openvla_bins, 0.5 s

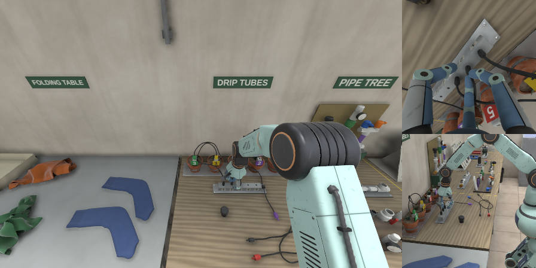R 168 247 786, -2 73 69, -15 -68 72, 18, tips 0 -34 147, 7 4 145, -7 5 146. Base. Camera 1550, 0 -82 -57

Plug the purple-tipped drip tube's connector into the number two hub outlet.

128 128 129 128 128 128 25 128 136 128 150 132 142 107 129 141 128 128 128
